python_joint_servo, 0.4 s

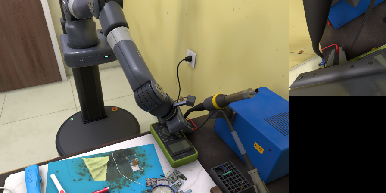R joints -9 81 41 -132 -59 -95, 682 243 21, 3 65 -76, 98 -18 -12, 11. Torso joints 528. Camera 1131 -94 541, -76 30 -58, 37 93 -1
arm.servo_j([-0.158, 1.422, 0.717, -2.303, -1.025, -1.654])
arm.gripper.move(0.011)
torso.move(0.528)

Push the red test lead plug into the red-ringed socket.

arm.servo_j([-0.159, 1.409, 0.732, -2.301, -1.024, -1.656])
arm.gripper.move(0.000)
